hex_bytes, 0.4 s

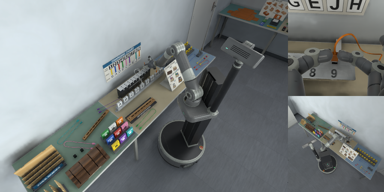R 11 1271 1551, -63 57 52, 65 2 76, 8, tips 0 -19 159, 30 93 176, 0 12 161, -30 94 177. Base. Camera 1442, 0 76 65, 100 0 0

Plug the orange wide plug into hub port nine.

7BC80381E8147FF7D9FFF8008008008008008008007FE80580080E7FF800800800
